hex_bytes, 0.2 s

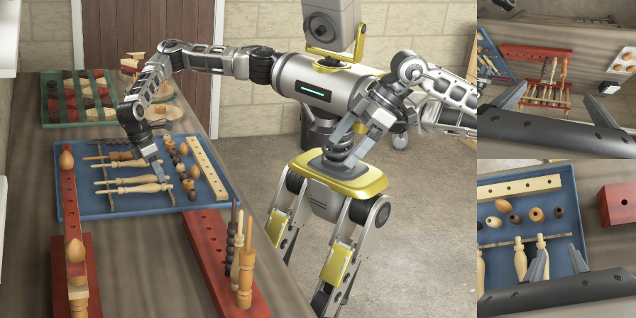R -179 828 1619, 37 92 8, 35 -6 -94, 41. L 247 523 1182, -53 85 -6, 11 0 -99, 110. Base. Camera 918, 3 43 90, 100 -6 0

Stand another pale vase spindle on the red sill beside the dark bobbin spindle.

7906A38378469228AF9FA800800800800800800000800800800
